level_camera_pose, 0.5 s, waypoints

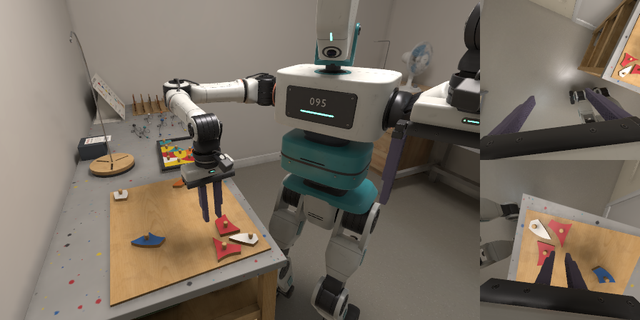R -86 473 590, 0 100 1, -88 1 -48, 26. L 296 263 328, 0 100 0, -78 0 63, 128. Base. Camera 573, -1 46 89, 100 2 0
R479618397500600501412501452026 L574566332500600500422500563128 B500500500

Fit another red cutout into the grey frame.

R487624385500600500414500449026
